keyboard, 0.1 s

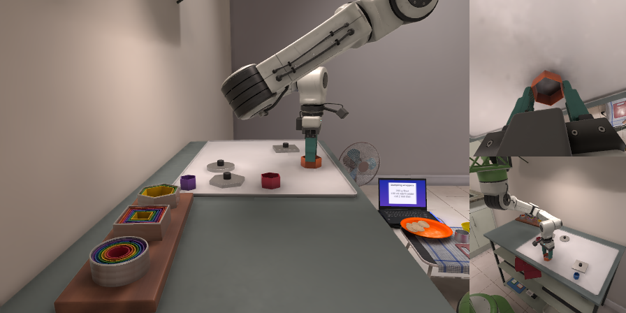R 227 250 980, 0 100 0, 30 0 95, 53. Base. Camera 289, -1 25 97, 100 3 0

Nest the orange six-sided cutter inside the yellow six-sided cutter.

> r3 x3
